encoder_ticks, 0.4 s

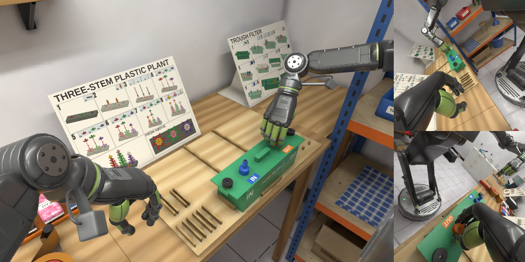R joints 98 65 -114 90 132 -74 -96, 410 -310 109, 0 -1 -100, -32 95 0, 20, tips 14 29 124, 21 64 125, 3 63 126, -13 58 122, -28 60 109. L joints 87 64 -83 114 116 -67 -44, 389 183 201, -1 0 -100, -1 100 0, 20, tips 15 -30 124, 24 -64 126, 6 -65 126, -10 -40 66, -21 -39 60. Torso joints 459. Base. Camera 110 300 614, 59 -54 -60, -67 -74 0
3159,2786,754,3071,3547,1209,956,20,14,29,124,21,64,125,3,63,126,-13,58,122,-28,60,109,3040,2780,1107,3340,3369,1285,1542,20,15,-30,124,24,-64,126,6,-65,126,-10,-40,66,-21,-39,60,459,0,0,2048

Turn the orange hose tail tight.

3242,2948,682,3279,3370,1519,1482,5,17,44,120,21,55,123,4,59,124,-13,58,122,-28,60,109,3043,2779,1108,3339,3371,1281,1544,20,15,-29,124,24,-63,126,6,-65,126,-10,-40,66,-21,-39,60,457,0,0,2048
